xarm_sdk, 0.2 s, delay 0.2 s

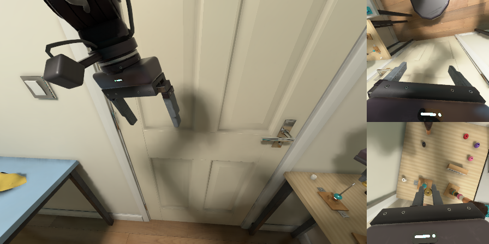R 292 -662 162, 2 -27 -96, -100 -10 1, 20. L 387 25 406, 13 -25 -96, 44 88 -17, 110. Base. Camera 142 -14 550, 84 -11 -53, -13 -99 0
right.set_servo_cartesian([292.2, -662.1, 162.1, 179.5, -15.9, -84.4])
right.set_gripper_position(154)
left.set_servo_cartesian([387.3, 24.5, 406.2, -169.7, 12.9, 155.5])
left.set_gripper_position(850)
base.move(0.0, 0.0, 0.0)

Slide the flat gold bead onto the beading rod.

right.set_servo_cartesian([310.4, -659.3, 151.9, 180.0, -16.1, -83.4])
right.set_gripper_position(132)
left.set_servo_cartesian([387.3, 24.2, 406.2, -169.7, 12.9, 155.5])
base.move(0.1, 0.0, 0.0)
